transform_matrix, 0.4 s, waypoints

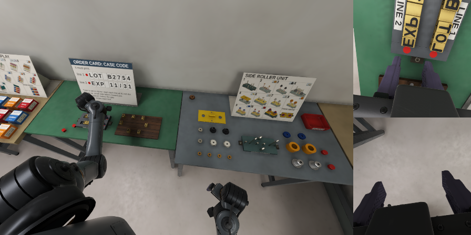R 350 -100 922, 0 0 -100, 0 -100 0, 94. L 214 685 924, 0 1 -100, 82 57 0, 37. Base. Head 42 59. Camera 211 46 1666, 39 35 -85, 67 -74 0
right matrix: 1.000 0.000 0.000 0.350 0.000 -1.000 -0.001 -0.100 0.000 0.001 -1.000 0.922; gripper: 0.094
left matrix: -0.572 0.821 -0.001 0.214 0.820 0.572 0.009 0.685 0.008 0.004 -1.000 0.924; gripper: 0.037
base: 0.000 0.000 0.000
head: 0.734 1.021

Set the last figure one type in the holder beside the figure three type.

right matrix: 1.000 0.000 0.000 0.350 0.000 -1.000 0.000 -0.100 0.000 0.000 -1.000 0.922
left matrix: -0.573 0.820 0.001 0.308 0.820 0.573 0.003 0.571 0.002 0.003 -1.000 0.923
head: 0.731 1.022
